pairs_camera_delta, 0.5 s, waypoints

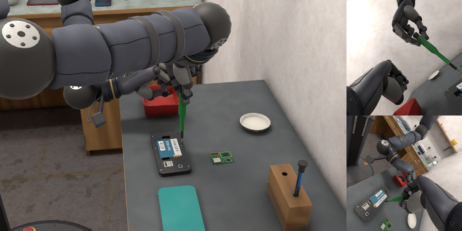R 20 -42 910, 12 77 63, -44 -53 73, 3, tips 15 34 124, 16 59 125, 6 45 63, -10 43 56, -22 42 50. L 11 -63 1042, 84 26 48, -51 71 50, 0, tips 21 -44 80, 18 -48 125, 6 -43 74, -10 -40 67, -22 -39 60. Base. Camera 1489, -1 -83 -56

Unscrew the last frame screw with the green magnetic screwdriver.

R: position x=-1 y=+3 z=+2 rotation rx=-0.5 ry=-9.9 rz=-6.3 grip=-3 thumb thumb_x=+3 thumb_y=+18 thumb_z=-6 index index_x=+3 index_y=-18 index_z=-7 middle middle_x=+0 middle_y=+0 middle_z=+0 ring ring_x=+0 ring_y=-1 ring_z=+0 little little_x=+0 little_y=+0 little_z=+0 | L: position x=+0 y=+0 z=+0 thumb thumb_x=+0 thumb_y=+0 thumb_z=-1 index index_x=+0 index_y=+0 index_z=+0 middle middle_x=+0 middle_y=+0 middle_z=+0 ring ring_x=+0 ring_y=+0 ring_z=+0 little little_x=+0 little_y=+0 little_z=+0 | base forward=+1 left=+0 turn_left=+0.0
